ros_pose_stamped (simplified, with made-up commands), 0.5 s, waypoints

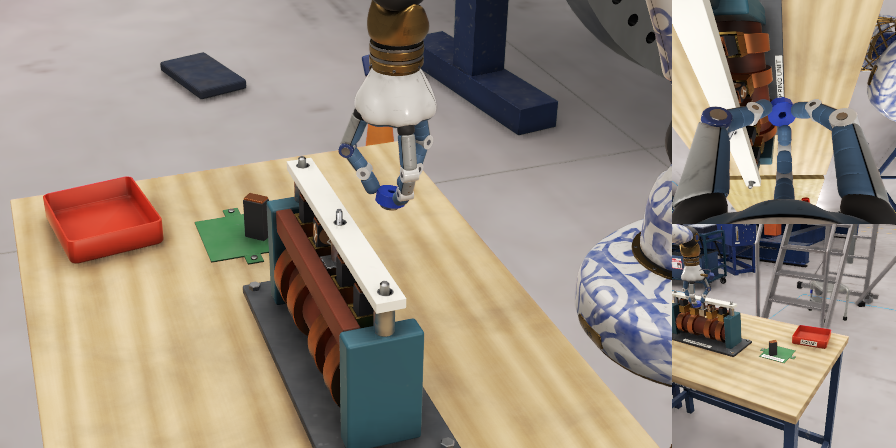R 497 12 221, 1 -1 -100, -85 52 -1, 27, tips 0 -24 145, 16 9 144, -19 12 145. Camera 897 1100 832, -25 -83 -50, -95 30 -1
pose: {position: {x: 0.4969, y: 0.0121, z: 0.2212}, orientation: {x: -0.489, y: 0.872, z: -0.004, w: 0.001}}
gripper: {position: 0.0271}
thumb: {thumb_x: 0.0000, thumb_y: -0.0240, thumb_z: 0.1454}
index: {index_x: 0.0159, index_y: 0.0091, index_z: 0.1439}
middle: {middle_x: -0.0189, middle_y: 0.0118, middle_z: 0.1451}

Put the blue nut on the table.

pose: {position: {x: 0.4373, y: -0.0128, z: 0.1539}, orientation: {x: -0.321, y: 0.947, z: -0.005, w: 0.003}}
gripper: {position: 0.0102}
thumb: {thumb_x: 0.0000, thumb_y: -0.0112, thumb_z: 0.1401}
index: {index_x: 0.0036, index_y: 0.0021, index_z: 0.1370}
middle: {middle_x: -0.0032, middle_y: 0.0018, middle_z: 0.1367}
